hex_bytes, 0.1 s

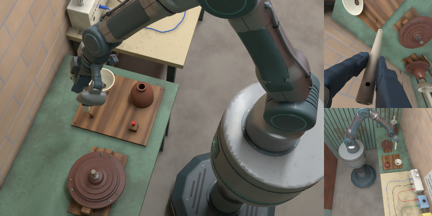R -220 969 536, -40 91 -5, 16 1 -99, 22. Camera 2063, 3 90 44, 100 -3 0

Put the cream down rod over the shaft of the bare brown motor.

8008DC7F681F7EC87DFEC
